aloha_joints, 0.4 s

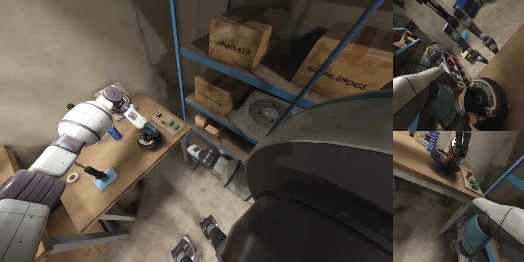R joints -12 21 -9 123 -3 -60 29, 409 -232 706, 1 0 -100, 99 -10 1, 19, tips 21 30 153, 23 85 155, 9 54 93. L joints 72 13 -68 64 99 -92 -129, 672 -90 867, 8 -37 -93, 97 23 0, 100, tips 22 3 154, 29 -120 155, 6 -116 155. Torso joints 539. Base. Camera 124 -43 1507, 46 -34 -82, -59 -81 0
[1.259, 0.232, -1.192, 1.113, 1.732, -1.602, -2.257, 0.84, 0.022, 0.003, 0.154, 0.029, -0.120, 0.155, 0.006, -0.116, 0.155, -0.207, 0.363, -0.163, 2.155, -0.046, -1.050, 0.500, 0.16, 0.021, 0.030, 0.153, 0.023, 0.085, 0.155, 0.009, 0.054, 0.093, 0.539, 0.000, 0.000, 0.000]

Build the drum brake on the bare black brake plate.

[1.252, 0.234, -1.192, 1.106, 1.729, -1.600, -2.269, 0.71, 0.022, -0.014, 0.155, 0.028, -0.108, 0.157, 0.007, -0.111, 0.155, -0.208, 0.363, -0.163, 2.155, -0.046, -1.050, 0.500, 0.16, 0.021, 0.030, 0.153, 0.023, 0.085, 0.155, 0.009, 0.054, 0.093, 0.539, 0.000, 0.000, 0.000]
